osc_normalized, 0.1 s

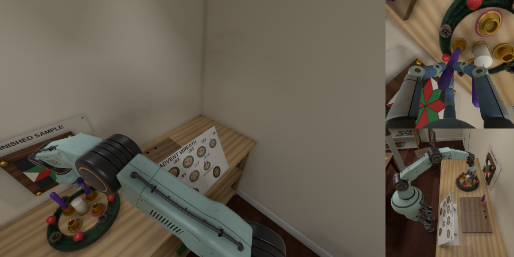R 684 234 174, 29 -5 -96, -30 94 -14, 15, tips 0 -16 146, 13 8 146, -14 8 146. Base. Camera 30 148 782, 56 -57 -60, -71 -70 0

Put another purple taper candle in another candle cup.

[-0.001, -0.001, -0.015, 0.000, 0.000, 0.000, 0.99, 0.000, 0.000, 0.000, 0.000, 0.000, 0.000, 0.000, 0.000, 0.000, 0.000, 0.000, 0.000]
